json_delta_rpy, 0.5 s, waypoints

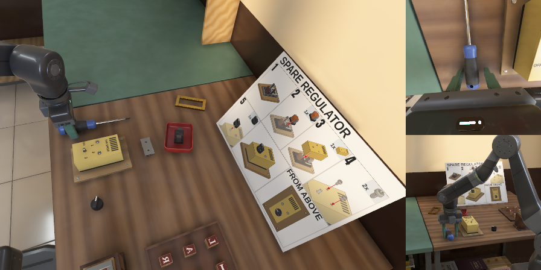R 432 -303 760, 0 0 -100, -100 -7 0, 50. Camera -70 -470 1363, 52 -27 -81, -30 -95 12

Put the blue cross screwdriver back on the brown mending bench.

{"arm": {"position": {"x": 3.5, "y": -0.5, "z": -0.3}}}
